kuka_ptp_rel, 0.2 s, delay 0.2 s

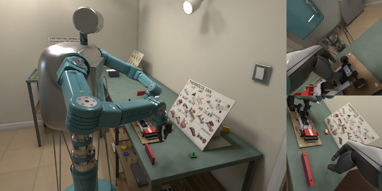R joints 62 72 -72 114 80 -45 -6, 444 -273 112, 0 0 -100, 70 72 0, 7, tips 15 31 125, 15 62 126, 6 44 74. L joints 68 20 -86 88 102 -89 -98, 332 59 41, -1 0 -100, 96 29 -1, 26, tips 15 -18 125, 15 -75 126, 6 -43 74. Torso joints 360. Base. Camera 287 -1023 600, 7 93 -35, 100 -6 4

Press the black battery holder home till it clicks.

R: PTP_REL {A1 0.03, A2 -0.05, A3 0.01, A4 -0.03, A5 0.00, A6 -0.05, A7 0.01}
R: GRIP(6.9)
L: PTP_REL {A1 -0.26, A2 -0.01, A3 -0.08, A4 -0.32, A5 -0.22, A6 0.12, A7 -0.36}
